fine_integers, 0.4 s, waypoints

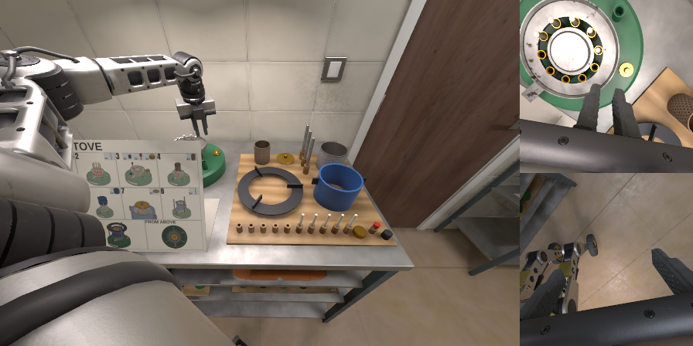R 250 -379 213, 0 0 -100, 0 -100 0, 110. L 470 528 183, 9 16 -98, 85 -52 0, 17. Base. Head 33 41. Camera 111 46 479, 63 41 -66, 54 -84 0
25002,-37931,21348,-31409,6,6,11000,47002,52774,18341,-26542,-14807,-2414,1698,0,0,0,5758,7169

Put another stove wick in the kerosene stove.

25010,-37919,21352,-31410,6,5,11000,44697,37985,16405,-27844,-13422,-1461,2198,0,1,2,5753,7166
